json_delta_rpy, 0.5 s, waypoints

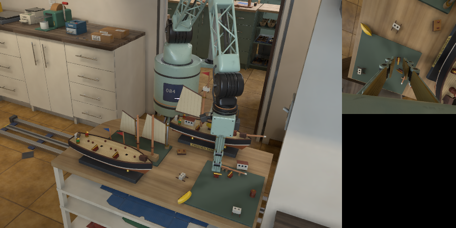R 824 279 878, 0 0 -100, -100 2 0, 30. Base. Camera 1814 217 1635, -87 -12 -49, -16 99 4

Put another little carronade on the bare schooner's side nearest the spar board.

{"arm": {"position": {"x": 0.0, "y": 1.2, "z": -40.6}, "rotation": {"roll": 0.1, "pitch": 0.3, "yaw": -0.8}}}
